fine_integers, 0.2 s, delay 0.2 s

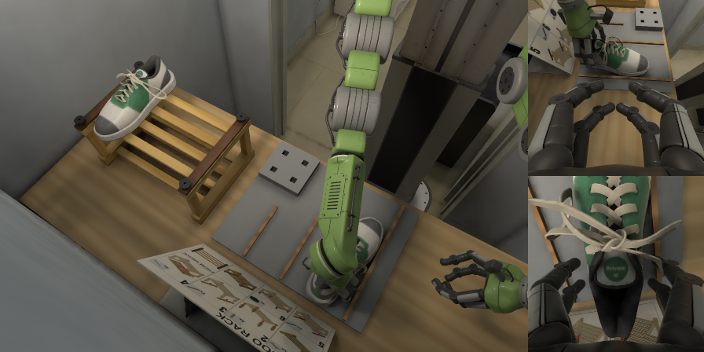R 601 20 58, -14 2 -99, 17 99 0, 101, tips 18 -58 147, 18 59 147, -18 58 147, -18 -57 147. L 514 232 203, 2 -70 -71, -100 -3 0, 33, tips 18 25 147, 18 -25 146, -18 -8 147, -18 8 146. Base. Camera 880 50 1024, -39 -30 -87, -55 84 -4
60119,2031,5823,-2600,-29897,-155,10105,1844,-5825,14704,1842,5881,14696,-1842,5761,14656,-1842,-5734,14651,51374,23245,20277,17961,-17384,7348,3327,1829,2466,14682,1842,-2462,14638,-1842,-839,14699,-1842,799,14625,0,0,0

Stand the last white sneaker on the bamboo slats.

60122,2025,5822,-2599,-29904,-157,7581,1843,-4844,14711,1842,4092,14697,-1842,3813,14656,-1842,-3786,14651,51370,23242,20282,17961,-17385,7348,3349,1824,2485,14685,1842,-2438,14648,-1842,-828,14702,-1842,810,14622,-3,-9,-2
